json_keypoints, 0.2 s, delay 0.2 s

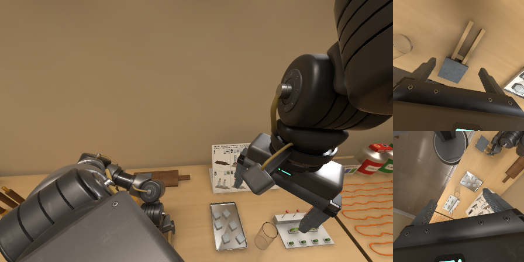R 312 54 587, 0 0 -100, 0 100 0, 110. L 198 340 97, 1 0 -100, 87 -50 1, 102. Base. Head 41 37. Camera 115 58 856, 60 53 -60, 66 -75 0
{"right": {"points": [312.1, 53.9, 707.1, 312.0, -11.2, 587.2, 312.1, 118.8, 587.1]}, "left": {"points": [196.7, 340.2, 217.4, 250.5, 309.5, 97.8, 144.5, 370.3, 96.9]}, "base": [0.0, 0.0, 0.000], "head": [0.724, 0.642]}

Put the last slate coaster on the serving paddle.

{"right": {"points": [312.0, 53.9, 707.1, 312.0, -11.1, 587.1, 312.1, 118.9, 587.1]}, "left": {"points": [163.7, 296.4, 193.4, 209.3, 255.3, 73.5, 119.1, 337.7, 73.2]}}
